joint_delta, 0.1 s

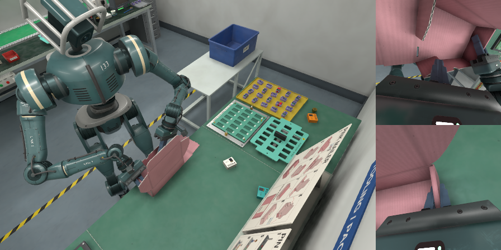R joints 42 25 -77 107 9 -72 63, 465 -13 827, 64 20 -74, 31 -95 1, 9. L joints 4 40 -23 127 58 -80 60, 345 134 860, 16 -52 -84, 26 -80 54, 0. Torso joints 419. Base. Camera 991 -72 1755, -58 33 -74, 55 84 -6

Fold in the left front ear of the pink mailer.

R492497495486492514506498 L498542558520568478493501 B500500500
